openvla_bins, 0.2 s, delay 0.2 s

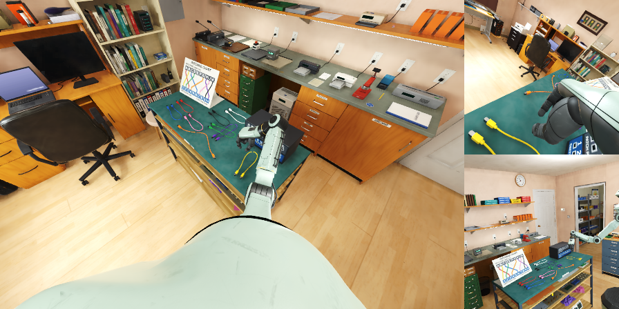R 66 -39 895, -12 62 78, -88 -43 21, 8, tips 20 36 149, 21 76 150, 8 52 89, -13 48 79. Base. Head 15 52. Camera 1676, 0 -62 -79

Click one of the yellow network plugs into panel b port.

126 137 132 108 122 131 19 128 128 128 128 128 128 128 128 128 128 128 128 128 128 128 128 128
